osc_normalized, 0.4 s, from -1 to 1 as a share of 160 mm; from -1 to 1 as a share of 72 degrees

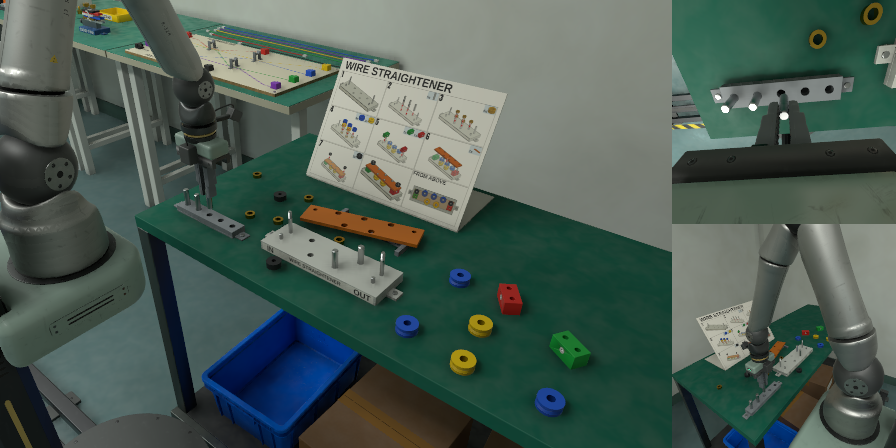R 361 23 78, 0 0 -100, 1 -100 0, 11. Base. Camera -240 -802 627, 66 53 -54, 63 -78 1

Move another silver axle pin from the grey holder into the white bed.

[0.104, -0.462, 0.285, 0.000, 0.000, 0.000, 1.00, 0.000, 0.000, 0.000]
